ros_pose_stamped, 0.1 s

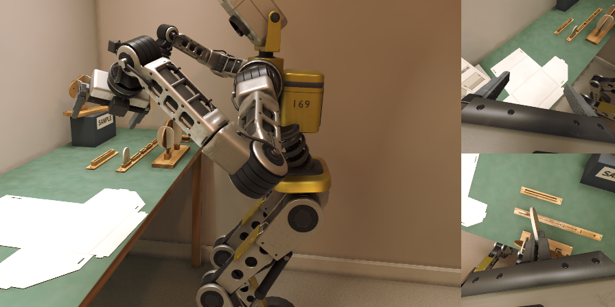R 465 -218 267, 30 18 -94, 51 -86 0, 4. L 363 368 276, 57 -50 -65, -79 -55 -27, 110. Base. Camera -3 1155 443, 11 -95 -28, -99 -13 4
right_pose: {position: {x: 0.4653, y: -0.2178, z: 0.2670}, orientation: {x: -0.950, y: -0.257, z: -0.173, w: 0.048}}
right_gripper: {position: 0.0040}
left_pose: {position: {x: 0.3632, y: 0.3685, z: 0.2761}, orientation: {x: 0.781, y: -0.467, z: 0.409, w: 0.075}}
left_gripper: {position: 0.1100}
base: {forward: 0.0000, left: 0.0000, turn_left: 0.000}

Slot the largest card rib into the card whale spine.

right_pose: {position: {x: 0.4360, y: -0.2171, z: 0.2673}, orientation: {x: -0.968, y: -0.178, z: -0.176, w: 0.033}}
right_gripper: {position: 0.0000}
